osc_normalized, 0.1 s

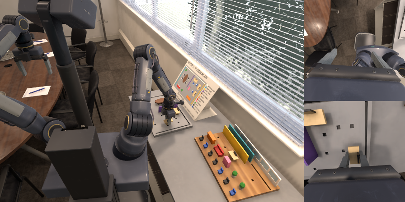R 344 -387 61, 0 0 -100, -97 -24 0, 29. L 277 271 513, 0 0 -100, 0 -100 0, 110. Base. Camera -568 -225 958, 79 -5 -62, -8 -100 -2

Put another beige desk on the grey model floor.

[-0.001, -0.001, -0.018, 0.000, 0.000, 0.000, 0.99, 0.000, 0.000, 0.000, 0.000, 0.000, 0.000, -1.00, 0.000, 0.000, 0.000]
